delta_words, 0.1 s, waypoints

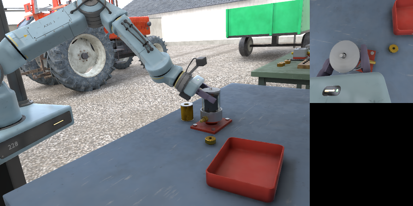R 157 223 707, 78 53 -33, -38 -1 -92, 58. Base. Camera 324, -3 30 95, 100 9 0

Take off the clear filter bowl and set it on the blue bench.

R up 52 near 1 tipaway 0 close 7 B500500500
